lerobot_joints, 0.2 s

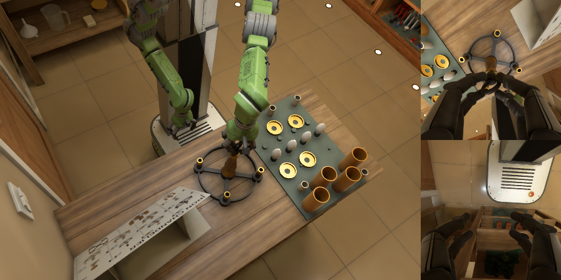R joints -9 -34 -3 102 158 76 73, 172 -186 701, 0 0 -100, -8 100 0, 70, tips 18 -43 147, 18 43 147, -18 43 147, -18 -43 147. L joints -41 34 56 15 131 132 -128, 506 -177 1096, 0 1 -100, -51 -86 -1, 15, tips 18 16 147, 18 -15 147, -18 -17 147, -18 15 147. Torso joints 825. Base. Camera 833 -576 2029, -36 31 -88, 53 84 8
{"right_j1.pos": -8.6, "right_j2.pos": -34.4, "right_j3.pos": -3.1, "right_j4.pos": 102.0, "right_j5.pos": 158.4, "right_j6.pos": 75.9, "right_j7.pos": 72.7, "right_grip.pos": 55, "right_thumb_x.pos": 18.4, "right_thumb_y.pos": -43.4, "right_thumb_z.pos": 146.9, "right_index_x.pos": 18.4, "right_index_y.pos": 42.5, "right_index_z.pos": 146.8, "right_middle_x.pos": -18.4, "right_middle_y.pos": 42.5, "right_middle_z.pos": 146.8, "right_ring_x.pos": -18.4, "right_ring_y.pos": -42.5, "right_ring_z.pos": 146.8, "left_j1.pos": -41.5, "left_j2.pos": 34.1, "left_j3.pos": 55.6, "left_j4.pos": 14.7, "left_j5.pos": 131.3, "left_j6.pos": 132.1, "left_j7.pos": -127.5, "left_grip.pos": 12, "left_thumb_x.pos": 18.3, "left_thumb_y.pos": 16.2, "left_thumb_z.pos": 146.8, "left_index_x.pos": 18.4, "left_index_y.pos": -14.9, "left_index_z.pos": 146.8, "left_middle_x.pos": -18.4, "left_middle_y.pos": -17.2, "left_middle_z.pos": 147.2, "left_ring_x.pos": -18.4, "left_ring_y.pos": 15.1, "left_ring_z.pos": 146.6, "t1.pos": 825.1, "forward.pos": 0.0, "left.pos": 0.0, "turn_left.pos": 0.0}

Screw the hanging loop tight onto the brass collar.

{"right_j1.pos": -8.6, "right_j2.pos": -34.8, "right_j3.pos": -2.9, "right_j4.pos": 102.6, "right_j5.pos": 158.2, "right_j6.pos": 76.3, "right_j7.pos": 72.6, "right_grip.pos": 56, "right_thumb_x.pos": 18.4, "right_thumb_y.pos": -43.2, "right_thumb_z.pos": 146.9, "right_index_x.pos": 18.4, "right_index_y.pos": 42.9, "right_index_z.pos": 146.8, "right_middle_x.pos": -18.4, "right_middle_y.pos": 42.9, "right_middle_z.pos": 146.8, "right_ring_x.pos": -18.4, "right_ring_y.pos": -42.9, "right_ring_z.pos": 146.8, "left_j1.pos": -41.3, "left_j2.pos": 34.1, "left_j3.pos": 56.6, "left_j4.pos": 13.6, "left_j5.pos": 131.8, "left_j6.pos": 131.9, "left_j7.pos": -146.9, "left_grip.pos": 11, "left_thumb_x.pos": 18.3, "left_thumb_y.pos": 14.2, "left_thumb_z.pos": 146.8, "left_index_x.pos": 18.4, "left_index_y.pos": -14.8, "left_index_z.pos": 146.9, "left_middle_x.pos": -18.4, "left_middle_y.pos": -14.3, "left_middle_z.pos": 146.2, "left_ring_x.pos": -18.4, "left_ring_y.pos": 14.8, "left_ring_z.pos": 146.7, "t1.pos": 822.6, "forward.pos": 0.1, "left.pos": 0.0, "turn_left.pos": 0.0}
